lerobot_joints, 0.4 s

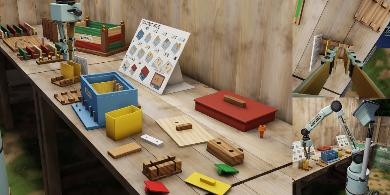R joints -1 24 112 -1 47 105, 674 3 142, -6 -1 -100, -97 24 5, 16. Torso joints 46. Base. Camera -807 -1092 634, 84 39 -37, 42 -91 0
{"j1.pos": -0.6, "j2.pos": 24.0, "j3.pos": 112.3, "j4.pos": -0.8, "j5.pos": 46.9, "j6.pos": 104.8, "grip.pos": 9, "t1.pos": 45.9, "forward.pos": 0.0, "left.pos": 0.0, "turn_left.pos": 0.0}

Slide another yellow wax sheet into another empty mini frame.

{"j1.pos": -2.0, "j2.pos": 25.2, "j3.pos": 110.9, "j4.pos": 1.5, "j5.pos": 46.3, "j6.pos": 110.0, "grip.pos": 9, "t1.pos": 45.9, "forward.pos": 0.0, "left.pos": 0.1, "turn_left.pos": 0.0}
